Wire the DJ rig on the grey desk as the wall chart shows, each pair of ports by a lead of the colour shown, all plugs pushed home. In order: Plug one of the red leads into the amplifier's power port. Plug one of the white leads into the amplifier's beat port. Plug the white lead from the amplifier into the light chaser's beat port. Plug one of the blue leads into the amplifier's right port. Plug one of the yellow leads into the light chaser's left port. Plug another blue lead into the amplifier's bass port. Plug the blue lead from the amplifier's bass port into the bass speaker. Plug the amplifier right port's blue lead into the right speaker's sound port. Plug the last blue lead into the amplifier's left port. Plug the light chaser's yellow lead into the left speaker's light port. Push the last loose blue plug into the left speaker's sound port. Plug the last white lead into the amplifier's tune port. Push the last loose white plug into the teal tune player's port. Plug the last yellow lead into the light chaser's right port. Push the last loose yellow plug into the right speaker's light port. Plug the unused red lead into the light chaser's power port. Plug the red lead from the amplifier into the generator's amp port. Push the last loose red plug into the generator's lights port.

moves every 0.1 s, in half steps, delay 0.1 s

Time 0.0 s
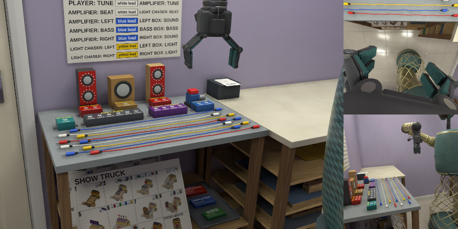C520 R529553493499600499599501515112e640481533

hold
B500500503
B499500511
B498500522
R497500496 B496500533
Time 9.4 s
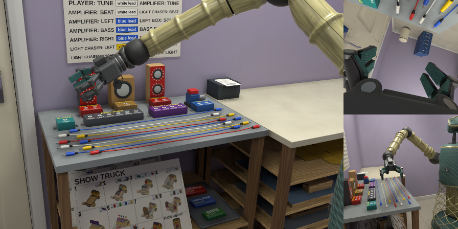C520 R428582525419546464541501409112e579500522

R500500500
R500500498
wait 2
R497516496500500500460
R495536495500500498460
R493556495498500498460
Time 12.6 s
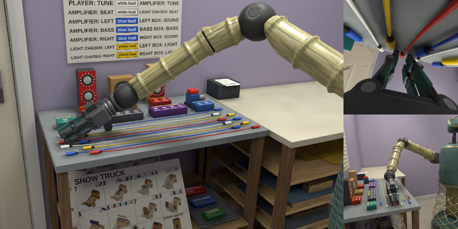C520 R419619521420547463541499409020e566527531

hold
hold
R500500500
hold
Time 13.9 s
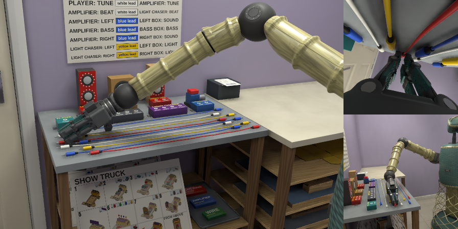C520 R419619521420547463541499409011e566527531

R515446507511492496500
R518438513521484492500
R519438517525480490500
R522446521528478487500
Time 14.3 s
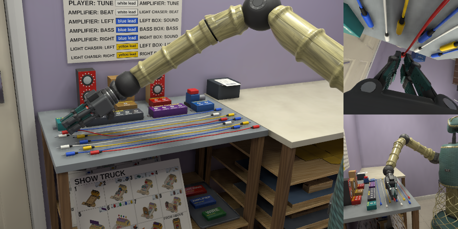C520 R422609523423552462547505412011e567516525

R523450525530478487500
R522452523530478487500
R522454523529478489500
R524458524529478489500
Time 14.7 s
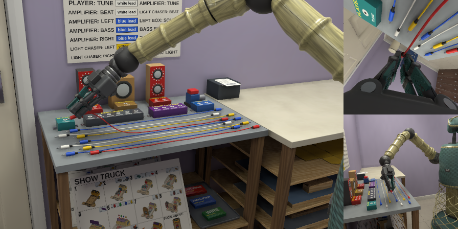C520 R427598528434566463561518423011e565504512

R527466528531478489500
R529476527530478487500
R534486531530478487500
R536494534531476489500
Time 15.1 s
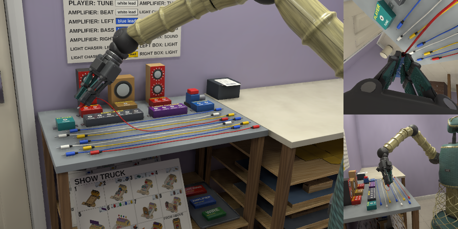C520 R433591534445578469574528439011e564498503

R537496536529478489500
R536498534528478487500
R536500532530478487500
R538500532531478489500
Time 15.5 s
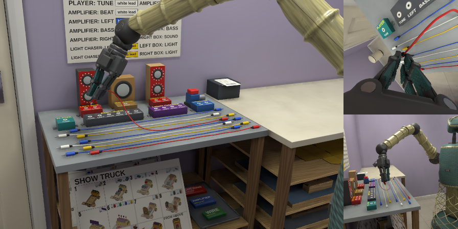C520 R441590542457587479586533460011e564495499

R538498532531478489500
R538500534530478487500
R538502534528478487500
R538500534528478487500
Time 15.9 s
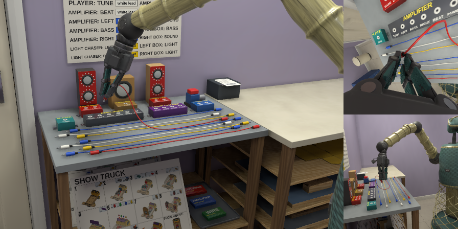C520 R449590549466594493593532482011e564491494

R540500532531478489500
R540500530531478489500
R540502534531478489500
R538502534530478487500
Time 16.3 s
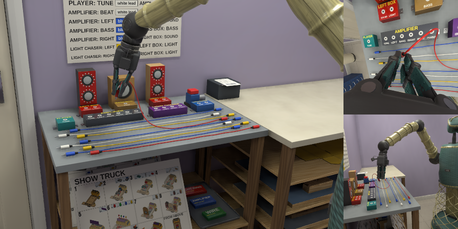C520 R458590556474596508596526505011e564488488

R540504532528478487500
R538502532529478489500
R539504536531478489500
R535510539531480489500
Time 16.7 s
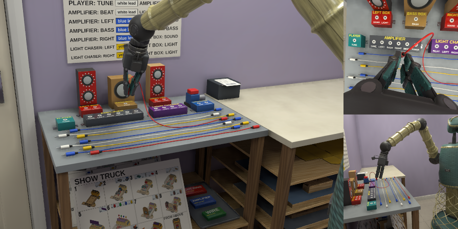C520 R466591564479594525596515526011e565485483

R523520541527482489500
R512526545521484492500
R503530542513490496500
R498524533
